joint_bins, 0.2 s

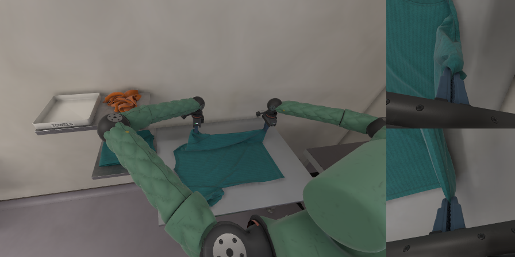R joints 91 47 -101 94 -91 80 -45, 840 -279 121, 0 0 -100, 100 4 0, 3. L joints 103 42 -113 98 97 -75 -42, 820 220 170, 0 1 -100, 100 -8 0, 4. Torso joints 698. Base. Camera -29 343 966, 73 -9 -67, -11 -99 2

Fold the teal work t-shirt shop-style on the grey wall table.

128 124 129 119 129 128 123 4 126 121 128 113 132 128 128 5 128 128 128 128
